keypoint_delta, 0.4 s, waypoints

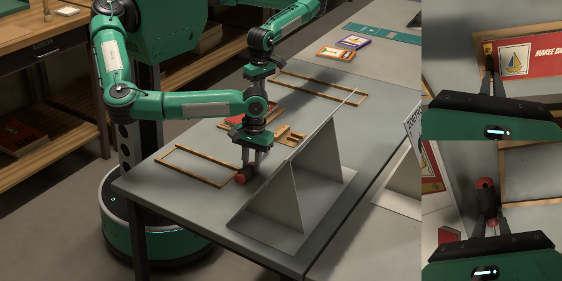R 116 881 1261, -2 100 -5, -85 1 52, 26. L 167 849 1655, 1 100 -1, -79 1 -61, 7. Base. Camera 897, 0 53 85, 100 0 0

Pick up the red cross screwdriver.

R500500499477500515521499488 L499500501501500521497500478 B500500500
